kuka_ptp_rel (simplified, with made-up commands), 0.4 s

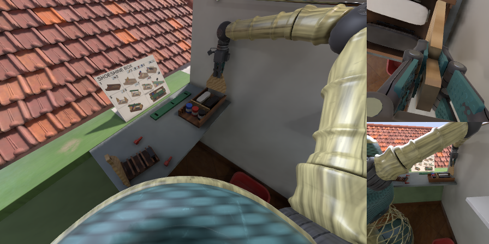R joints 122 31 48 75 -57 -79 -17, 890 -269 205, -4 -3 -100, 73 -68 -1, 12. Torso joints 644. Base. Camera 129 -5 609, 65 -3 -76, -5 -100 0

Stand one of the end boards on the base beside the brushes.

PTP_REL {A1 -1.24, A2 -0.36, A3 -0.54, A4 -1.93, A5 -0.21, A6 0.43, A7 -1.81}
GRIP(6.1)
